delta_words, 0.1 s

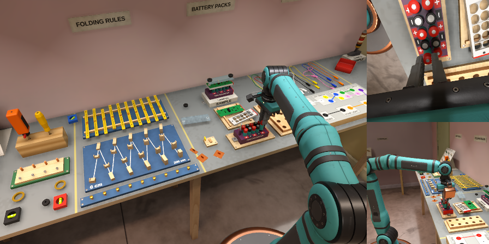R 342 706 786, 0 100 0, -33 0 94, 15. Camera 809, -1 67 74, 100 2 0

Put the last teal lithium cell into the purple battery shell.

R down 12 close 6
